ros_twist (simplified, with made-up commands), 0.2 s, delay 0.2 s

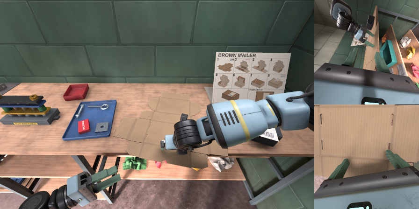R 495 -82 18, 39 3 -92, 7 -100 0, 110. L 358 139 67, 46 -89 -1, 0 1 -100, 50. Base. Head 0 40. Camera 171 0 527, 77 0 -64, 0 -100 0

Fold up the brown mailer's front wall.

right_twist: {linear: {x: 0.017, y: -0.077, z: 0.158}, angular: {x: 0.65, y: 0.13, z: 0.06}}
right_gripper: {position: 0.100}
left_twist: {linear: {x: 0.098, y: -0.115, z: -0.112}, angular: {x: -0.01, y: 0.03, z: 0.14}}
left_gripper: {position: 0.050}
cmd_vel: {linear: {x: 0.000, y: 0.000}, angular: {z: 0.00}}
head: {pan: 0.00, tilt: 0.00}
